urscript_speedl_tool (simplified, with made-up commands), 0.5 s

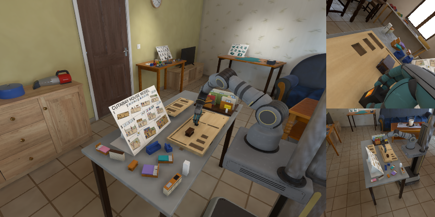R 250 595 978, 0 100 -2, -55 -2 -83, 29, tips 13 19 104, 20 61 105, 5 60 105. Base. Camera 637, 1 46 89, 100 -2 0

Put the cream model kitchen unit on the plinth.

speedl(in_tool([0.000, 0.001, -0.058, 0.00, 0.00, 0.00]), a=5)
rq_move(156)
set_thumb([0.000, 0.000, 0.000])
set_index([0.000, 0.000, 0.000])
set_middle([0.000, 0.000, 0.000])
set_base([0.000, 0.000, 0.000])
